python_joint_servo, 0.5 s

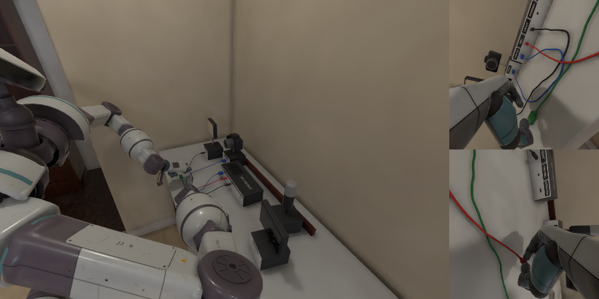R joints 87 33 -111 121 31 -95 57, 537 -115 46, 6 -65 -76, 90 37 -25, 0, tips 24 44 133, 27 72 135, 9 56 78. L joints 48 75 -82 133 -3 -86 66, 452 425 37, 8 59 -80, -99 -1 -10, 17, tips 24 -32 133, 25 -84 135, 8 -54 92. Torso joints 557. Base. Camera 362 -608 805, 30 81 -51, 94 -35 -1
right.servo_j([1.514, 0.582, -1.935, 2.103, 0.536, -1.652, 1.000])
right.gripper.move(0.000)
right.move_thumb(0.024, 0.044, 0.133)
right.move_index(0.027, 0.072, 0.135)
right.move_middle(0.009, 0.056, 0.078)
left.servo_j([0.838, 1.311, -1.424, 2.323, -0.052, -1.505, 1.152])
left.gripper.move(0.017)
left.move_thumb(0.024, -0.032, 0.133)
left.move_index(0.025, -0.084, 0.135)
left.move_middle(0.008, -0.054, 0.092)
torso.move(0.557)
base.move(0.000, 0.000, 0.000)

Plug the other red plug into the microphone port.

right.servo_j([1.633, 0.498, -1.939, 1.880, 0.795, -1.350, 0.408])
right.move_thumb(0.026, 0.057, 0.127)
right.move_index(0.029, 0.059, 0.129)
left.move_index(0.025, -0.084, 0.136)
